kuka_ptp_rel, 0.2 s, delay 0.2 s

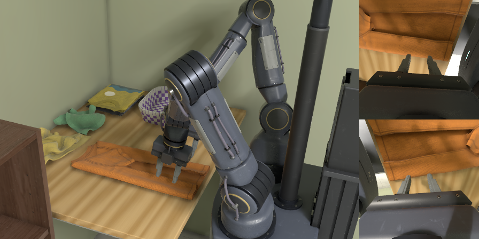R joints -10 21 21 131 -46 40 -22, 331 -89 59, 16 3 -99, 99 -1 16, 44. L joints -11 24 25 129 -48 42 -17, 330 66 60, 16 -4 -99, -99 0 -16, 44. Torso joints 402. Base. Camera -86 1117 866, 30 -83 -48, -93 -36 3

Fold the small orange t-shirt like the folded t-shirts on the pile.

R: PTP_REL {A1 -2.64, A2 -0.15, A3 -0.19, A4 3.09, A5 -2.22, A6 -0.98, A7 5.35}
L: PTP_REL {A1 -2.90, A2 0.02, A3 -0.16, A4 2.96, A5 -1.80, A6 -0.90, A7 5.38}
